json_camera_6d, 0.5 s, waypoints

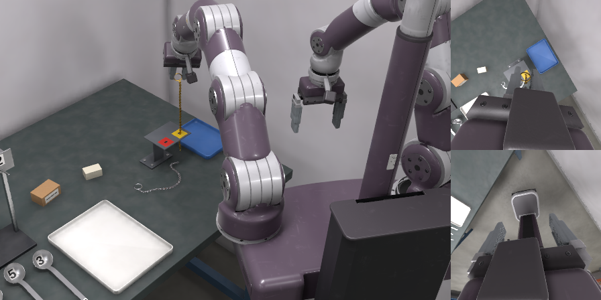R 217 -64 1510, -4 79 61, 97 -11 20, 94. L -129 -210 1719, -18 38 91, 98 1 19, 23. Camera 2065, 4 -79 -61
{"right": {"position": [0.217, -0.064, 1.510], "rotation": [-0.223, -0.606, 0.764, 0.974, -0.108, 0.199], "gripper": 0.094}, "left": {"position": [-0.129, -0.210, 1.719], "rotation": [-0.064, -0.925, 0.375, 0.982, 0.009, 0.190], "gripper": 0.023}}

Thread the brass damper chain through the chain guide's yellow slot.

{"right": {"position": [0.217, -0.064, 1.510], "rotation": [-0.223, -0.606, 0.763, 0.974, -0.108, 0.199], "gripper": 0.094}, "left": {"position": [-0.133, -0.153, 1.768], "rotation": [-0.084, -0.873, 0.481, 0.985, 0.000, 0.172], "gripper": 0.000}}
